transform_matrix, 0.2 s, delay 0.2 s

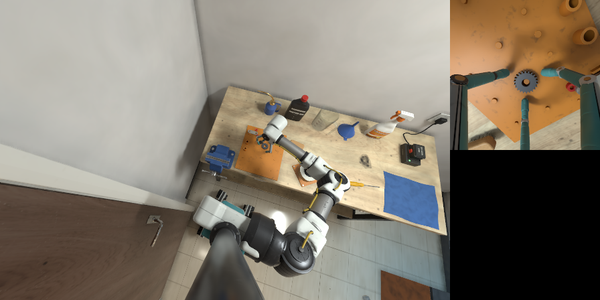R 543 -10 24, 0 0 -100, 83 56 0, 68, tips 0 -39 199, 35 20 199, -35 20 199. Base. Camera 27 20 1096, 32 17 -93, 46 -89 0
matrix: -0.561 0.828 -0.003 0.543 0.828 0.561 0.001 -0.010 0.002 -0.002 -1.000 0.024; gripper: 0.068; thumb: 0.000 -0.039 0.199; index: 0.035 0.020 0.199; middle: -0.035 0.020 0.199
base: 0.000 0.000 0.000

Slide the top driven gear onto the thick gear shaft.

matrix: -0.561 0.828 -0.002 0.542 0.828 0.561 0.000 -0.009 0.001 -0.002 -1.000 0.022; gripper: 0.053; thumb: 0.000 -0.031 0.199; index: 0.029 0.017 0.199; middle: -0.028 0.016 0.199
